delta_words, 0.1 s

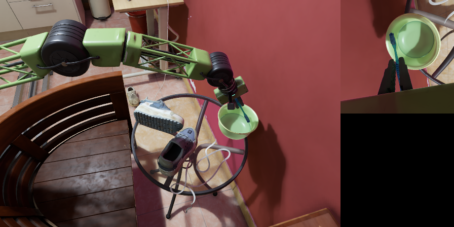R 294 685 572, 54 84 4, -83 54 -15, 10. Base. Camera 1470, 1 79 61, 100 -1 0

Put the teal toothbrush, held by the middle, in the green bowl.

R down 10 near 1 close 4 B500500500
